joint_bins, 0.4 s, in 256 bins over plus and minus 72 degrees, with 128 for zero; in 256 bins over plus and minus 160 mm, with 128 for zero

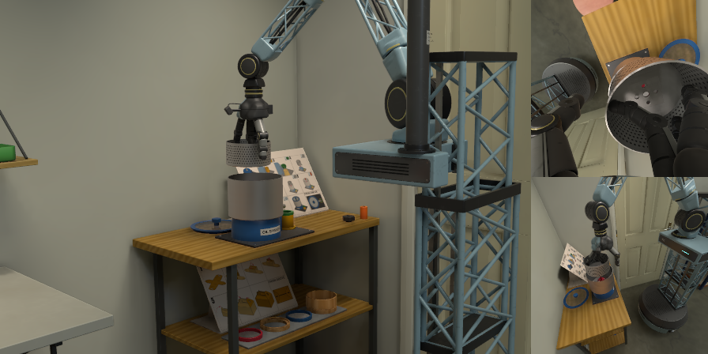R joints 22 29 30 113 -21 43 46, 654 27 312, 1 0 -100, 90 -43 0, 42, tips 0 -73 176, 30 108 170, 0 -8 165, -30 108 170. Torso joints 638. Camera -914 1641 569, 68 -72 -15, -73 -68 -2

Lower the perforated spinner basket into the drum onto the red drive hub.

129 132 126 130 125 122 127 45 128 128 128 128 128 128 128 128 128 128 128 128 129
